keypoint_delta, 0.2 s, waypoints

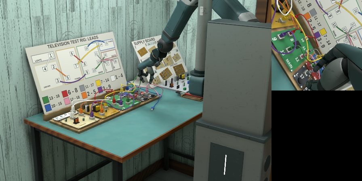R 56 561 1871, 11 97 22, -88 0 47, 12, tips 15 28 124, 15 66 125, 6 43 75. Base. Camera 698, 0 31 95, 100 0 0

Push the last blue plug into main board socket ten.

R514534488498498504506499499t500500500i500500500m500500500 B500500500
